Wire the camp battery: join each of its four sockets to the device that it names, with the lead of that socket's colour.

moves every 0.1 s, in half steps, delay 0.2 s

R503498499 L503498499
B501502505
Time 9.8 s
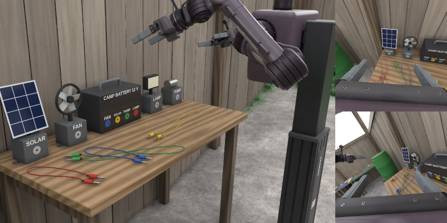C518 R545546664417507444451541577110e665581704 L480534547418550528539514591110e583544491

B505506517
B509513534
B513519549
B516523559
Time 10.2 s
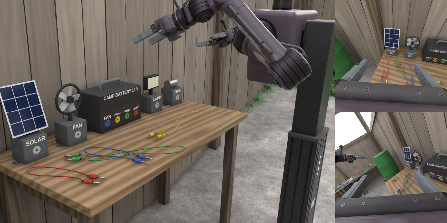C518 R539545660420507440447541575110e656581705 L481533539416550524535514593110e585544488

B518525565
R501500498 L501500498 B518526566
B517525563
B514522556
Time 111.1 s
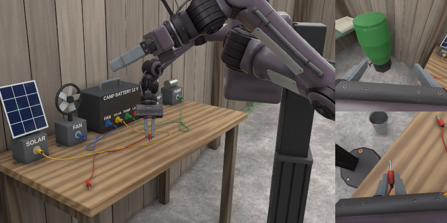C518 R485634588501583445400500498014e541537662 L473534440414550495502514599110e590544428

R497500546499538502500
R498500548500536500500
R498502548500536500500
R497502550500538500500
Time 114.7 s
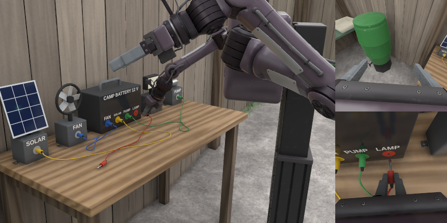C518 R473645689455583532558500582014e567543673 L473534440414550495502514599110e590544428

R501500498
R499498497
hold
hold
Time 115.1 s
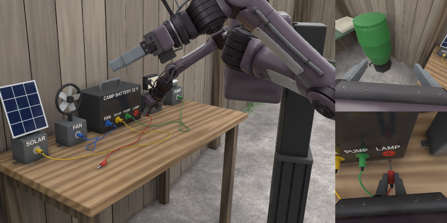C518 R473645689455583532558500582014e567543673 L473534440414550495502514599110e590544428

hold
R489500508502500501500
R476500517
R473498518501500503500
R477498515
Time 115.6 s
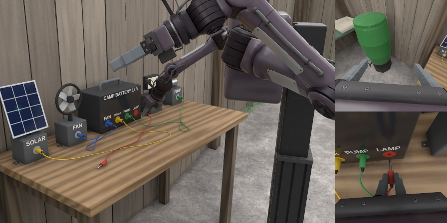C518 R471645690454583533558500582014e565544672 L474534440413550495502514599110e590544428

R479496514
R479496514
R477494515
R479492514
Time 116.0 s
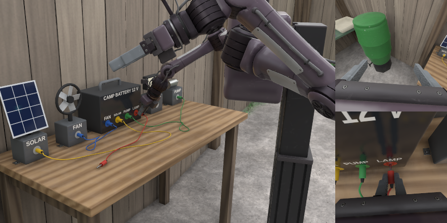C518 R466645693454583532558500582014e561545671 L473534440414550495502514599110e590544428

R476492517
R474492521
R476492517
R482492513
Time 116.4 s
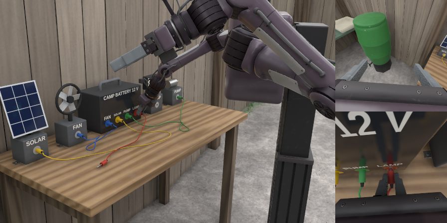C518 R464645695455584532557500582014e558546670 L474534440413550495502513599110e589544428

R493494505
R504496497
R506496496
hold
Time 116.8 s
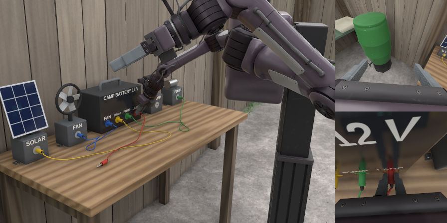C518 R464645695455583532558500582014e559546670 L473534440414550495502514599110e589544428

R504496496
hold
R504496497
hold
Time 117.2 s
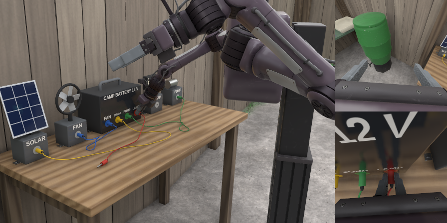C518 R463645695454582533558500582014e559545671 L473534440414550495502514599110e590544428

hold
R504496497
R504496497500500500516
hold
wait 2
